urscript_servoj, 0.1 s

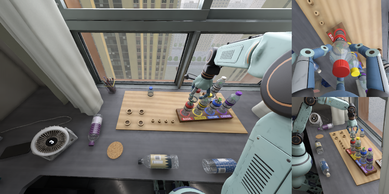R joints 11 14 92 3 62 42, 475 -87 244, 3 1 -100, 58 -81 1, 51, tips 0 -33 147, 29 17 146, -29 17 146. Torso joints 204. Base. Camera 55 212 691, 67 1 -74, 2 -100 0
servoj([0.1942, 0.2417, 1.6117, 0.0595, 1.0871, 0.7339])
rq_move(163)
set_thumb([0.000, -0.033, 0.147])
set_index([0.029, 0.017, 0.146])
set_middle([-0.029, 0.017, 0.146])
set_torso([0.204])
set_base([0.000, 0.000, 0.0000])

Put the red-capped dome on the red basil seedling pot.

servoj([0.1879, 0.2648, 1.6452, 0.0596, 1.0303, 0.7371])
rq_move(190)
set_thumb([0.000, -0.029, 0.146])
set_index([0.023, 0.014, 0.145])
set_middle([-0.023, 0.014, 0.145])
